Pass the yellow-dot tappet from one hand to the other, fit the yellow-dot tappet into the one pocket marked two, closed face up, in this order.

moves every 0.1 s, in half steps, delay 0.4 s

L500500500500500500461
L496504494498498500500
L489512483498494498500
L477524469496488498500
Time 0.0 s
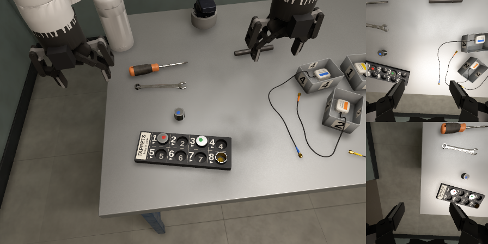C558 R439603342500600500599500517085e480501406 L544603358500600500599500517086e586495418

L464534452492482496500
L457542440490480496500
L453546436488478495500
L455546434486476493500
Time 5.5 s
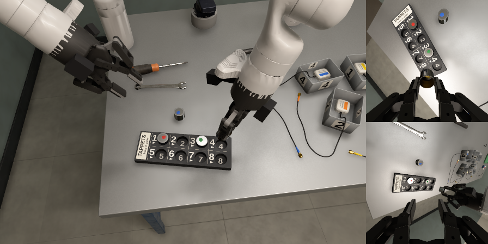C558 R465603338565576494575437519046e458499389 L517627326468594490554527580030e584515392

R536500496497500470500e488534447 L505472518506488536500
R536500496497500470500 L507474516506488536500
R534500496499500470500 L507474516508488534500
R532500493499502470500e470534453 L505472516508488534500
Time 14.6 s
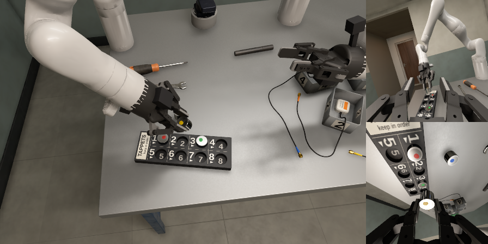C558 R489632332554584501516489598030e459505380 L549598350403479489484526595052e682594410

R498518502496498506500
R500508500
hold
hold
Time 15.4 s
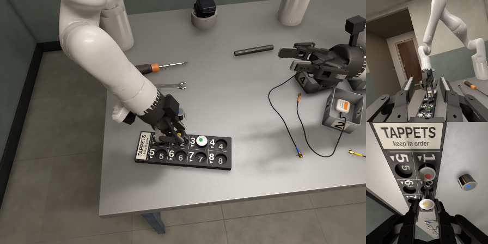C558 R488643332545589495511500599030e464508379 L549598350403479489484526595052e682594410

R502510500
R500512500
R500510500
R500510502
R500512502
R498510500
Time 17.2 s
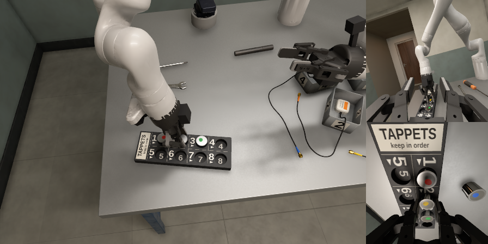C558 R489650332525597496511501599030e483514385 L549598350403479489484526595052e682594410

R500500500
hold
hold
hold
R500500500500500500526
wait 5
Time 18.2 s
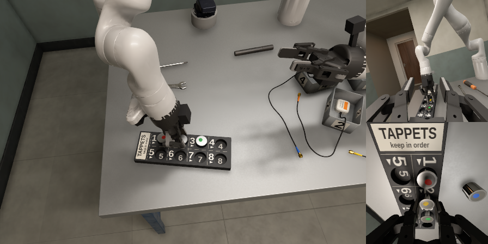C558 R489650332526597496511501599030e483514384 L549598350403479489484526595052e682594410

hold
R500498500
R502494500
R502482500
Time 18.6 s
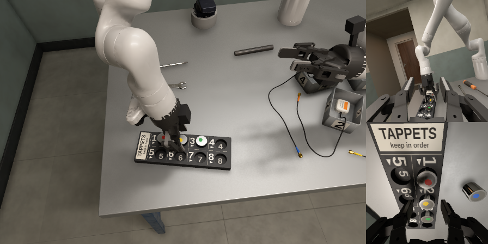C558 R489651332526597496511501599056e483514384 L549598350403479489484526595052e682594410

R500470500
R500462500
R500460502
R496452504
R490446510
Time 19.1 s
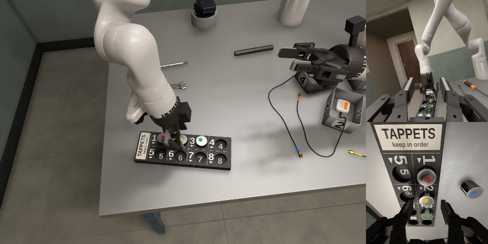C558 R489647332526597496511501599056e482512387 L549598350403479489484526595052e682594410

R487438517
R483434521
R483442519
R489460514
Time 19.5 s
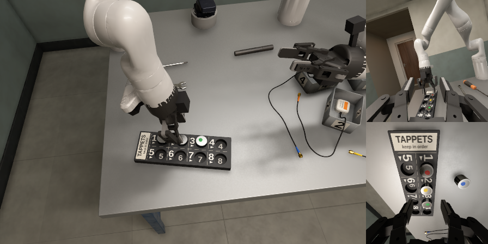C558 R488634333526597496511501599056e479506393 L549598350403479489484526595052e682594410

R494480508
R498492502
hold
hold
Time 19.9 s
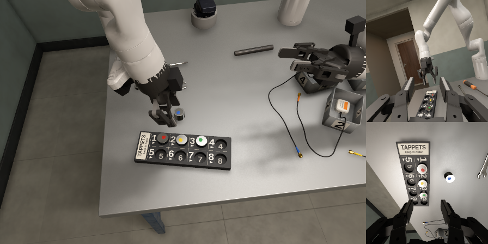C558 R485624337526597496511501599056e473499402 L549598350403479489484526595052e682594410

hold
hold
hold
hold
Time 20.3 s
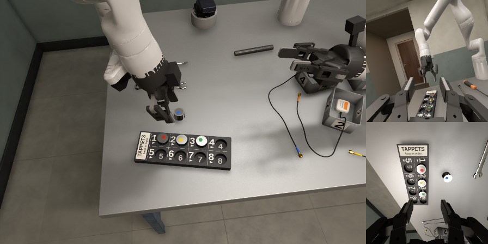C558 R484623337526597496511501599056e473498402 L549598350403479489484526595052e682594410

hold
hold
hold
hold
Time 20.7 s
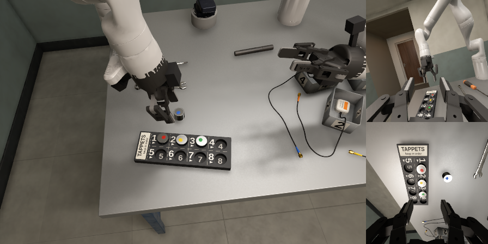C558 R484623337526597496511501599056e473498402 L549598350403479489484526595052e682594410

hold
hold
hold
hold
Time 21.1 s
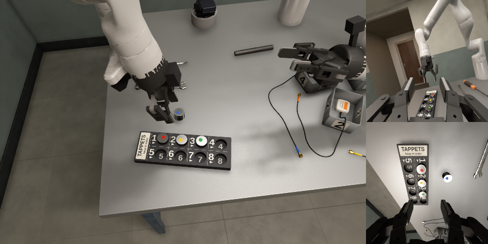C558 R484623337526597496511501599056e473498402 L549598350403479489484526595052e682594410

done
